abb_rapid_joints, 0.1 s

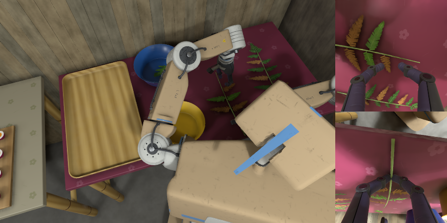R joints 112 -5 -104 118 -68 -17 87, 343 14 17, 34 24 -91, -57 82 0, 0, tips 0 -8 145, 0 8 146. L joints 118 0 -116 62 -72 31 16, 502 106 79, 5 -8 -100, 73 68 -2, 29, tips 0 23 146, 0 -23 147. Torso joints 329. Base. Camera -167 151 949, 45 17 -88, 25 -97 -6
T_ROB_R: MoveAbsJ [112.2,-5.1,-103.6,117.5,-67.7,-16.8,87.0], vmax, fine, tool0;
T_ROB_R: g_MoveTo 0.0;
T_ROB_R: Set_thumb [0.0,-8.0,145.4];
T_ROB_R: Set_index [0.0,7.6,146.2];
T_ROB_L: MoveAbsJ [118.1,0.5,-115.7,62.0,-72.2,31.3,16.0], vmax, fine, tool0;
T_ROB_L: g_MoveTo 29.4;
T_ROB_L: Set_thumb [0.0,23.4,145.9];
T_ROB_L: Set_index [0.0,-22.6,146.9];
Set_torso [329.3];
Set_base [0.0,0.0,0.0];

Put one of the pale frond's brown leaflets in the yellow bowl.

T_ROB_R: Set_thumb [0.0,4.2,139.7];
T_ROB_R: Set_index [0.0,-11.3,136.3];
T_ROB_L: MoveAbsJ [113.4,-1.5,-114.5,62.1,-69.6,26.5,19.9], vmax, fine, tool0;
T_ROB_L: g_MoveTo 29.6;
T_ROB_L: Set_thumb [0.0,23.5,145.9];
T_ROB_L: Set_index [0.0,-22.7,146.9];
